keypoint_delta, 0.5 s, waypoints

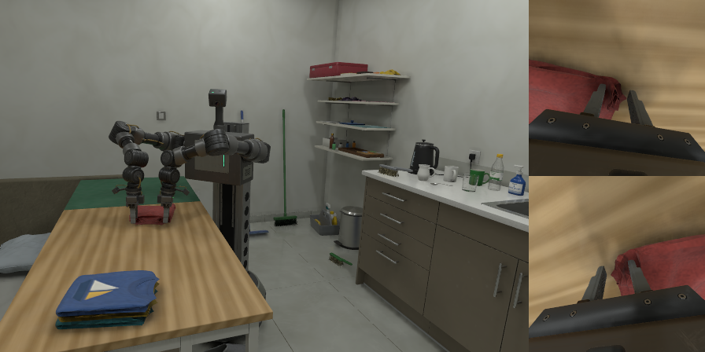R -584 568 1562, -1 100 -5, -16 5 99, 40. L -442 568 1585, -8 99 -6, 17 -5 -98, 40. Base. Camera 592, 1 21 98, 100 -4 0

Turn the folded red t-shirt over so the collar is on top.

R501479493501499497499500506 L500479495503501494501502503
